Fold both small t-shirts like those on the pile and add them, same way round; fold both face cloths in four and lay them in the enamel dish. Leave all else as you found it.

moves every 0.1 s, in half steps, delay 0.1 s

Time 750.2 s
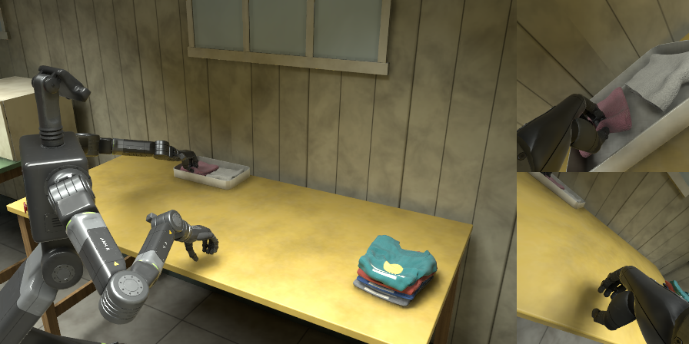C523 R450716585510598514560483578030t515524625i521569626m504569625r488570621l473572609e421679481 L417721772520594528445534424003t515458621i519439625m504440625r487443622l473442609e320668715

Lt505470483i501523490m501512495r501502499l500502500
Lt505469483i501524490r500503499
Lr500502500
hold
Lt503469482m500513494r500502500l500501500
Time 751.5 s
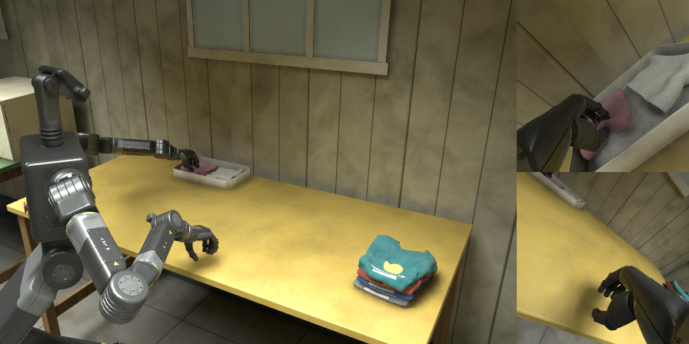C523 R450716586510598514560483578030t515524625i521569626m504569625r488570621l473572609e421679481 L417719772520594529446535424001t517457621i527442625m504440626r487447622l472445609e320667715

L503462506502500498500
L503460506i492522490m500515493r500501499l500501500
L503456506504500498500t504467481r500502499
L505454505i493523490
L505452505t506467481i497524489
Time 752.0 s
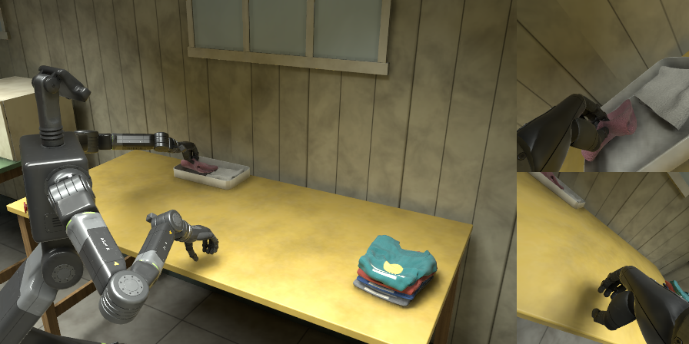C523 R450716586510598514560483578030t515524625i521569626m504569625r488570621l473572609e421679481 L418709774522593530446538425000t514456621i522441626m502441625r487448622l472446609e319664716

L505448507502500498500i498525489m503515494l500501500
L505448507504500498500
L507444507t507467480i498526488
L507442507504498499500t507466480m502516493r501502500l500501500e507480505
L507440507
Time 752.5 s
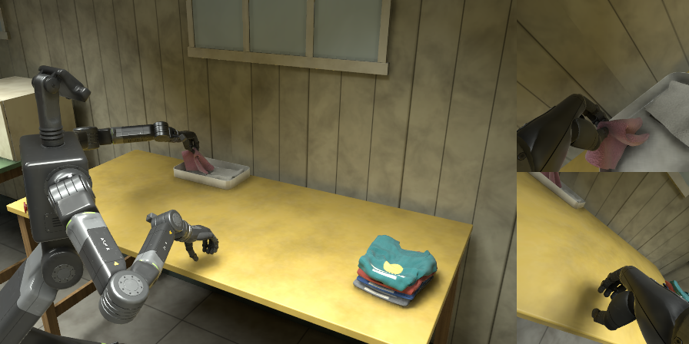C523 R450716586510598514560483578030t515524625i521569626m504569625r488570621l473572609e421679481 L419696777523592533447540425000t514456622i521441626m503441626r487449622l472447609e320661717

L506442501502498498500
L503440494500498498500
L504438483498496500500
L506436471496496502500
L511446460496496502500
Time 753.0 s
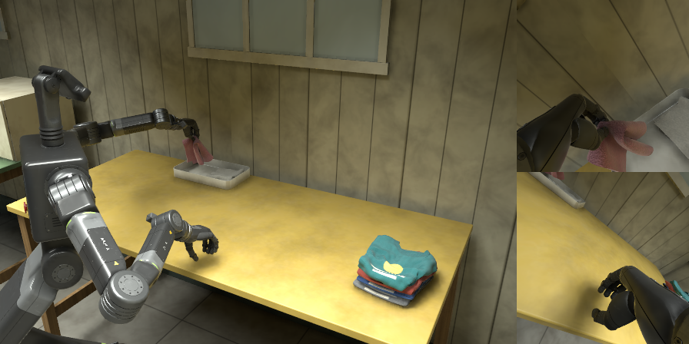C523 R450716586510598514560483578030t515524625i521569626m504569625r488570621l473572609e421679481 L421681774522592533449540424000t514456622i521441626m503441627r488449622l472448609e322657718

L512462452496496502500
L514480450496496502500
L515490448498496502500
L519496445498496502500
L521498441e522500499
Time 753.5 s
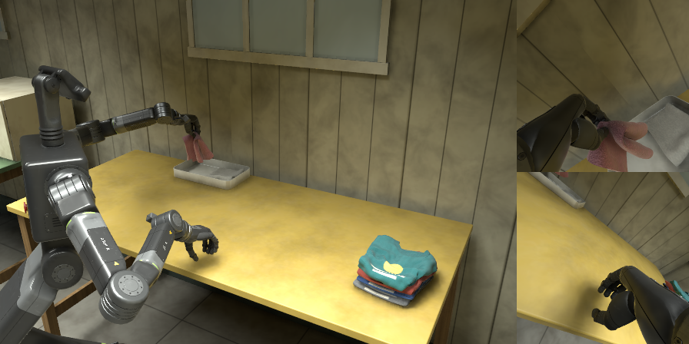C523 R450716586510598514560483578030t515524625i521569626m504569625r488570621l473572609e421679481 L424676762520593531451537421000t514456622i521441626m503441627r488449622l472448609e325657718

L526498434498498502500e526500499
L526496434498498502500i498526488
L528498432496498501500
L530498432496498501500
L532498431498498502500
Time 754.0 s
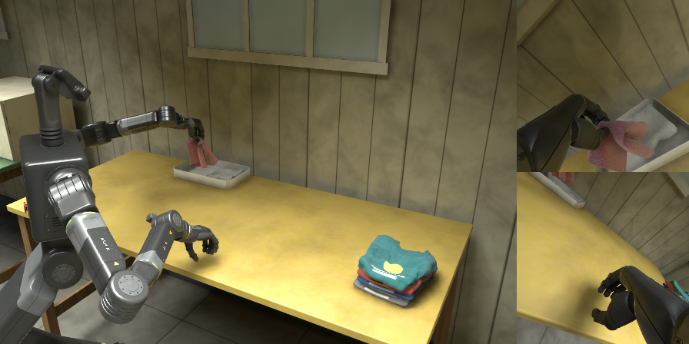C523 R451716585510598514560483578030t515524625i521569626m504569625r488570621l473572609e421679481 L431676745518594530452535419000t514457622i523441626m504441627r488449622l472448609e333658717

L532498433498498502500t506465479m501517492l500501500
L532498435
L533498439498498500500
L531498444i496526488e547500488
L530498450
